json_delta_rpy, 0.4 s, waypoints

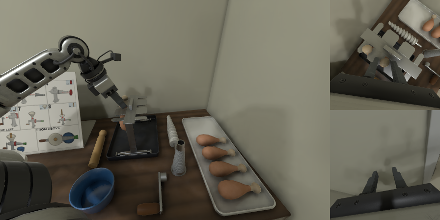R 198 -230 512, 77 -46 -43, -59 -77 -25, 40. L 364 439 177, 42 -12 -90, -38 -93 -5, 37. Base. Head 36 32. Camera 113 53 412, 69 50 -53, 59 -81 0

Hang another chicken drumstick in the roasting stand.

{"right": {"position": {"x": -0.1, "y": -0.1, "z": 0.0}}, "left": {"position": {"x": 11.1, "y": -28.5, "z": 44.1}, "rotation": {"roll": 0.4, "pitch": 3.9, "yaw": -4.2}}, "base": {"forward": -0.7, "left": 0.0, "turn_left": 0.0}}
